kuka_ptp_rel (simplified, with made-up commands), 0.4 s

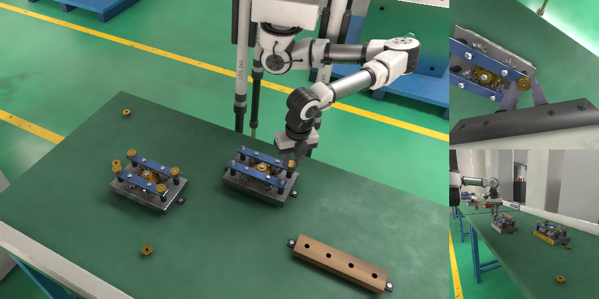R joints -90 102 82 134 76 87 -77, 558 124 92, 0 0 -100, -53 85 0, 27. Torso joints 625. Base. Camera 1276 162 887, -65 -22 -73, -31 95 -1

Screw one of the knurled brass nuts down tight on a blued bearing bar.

PTP_REL {A1 0.39, A2 -4.00, A3 -1.66, A4 0.29, A5 2.01, A6 3.64, A7 44.57}
GRIP(0.0)
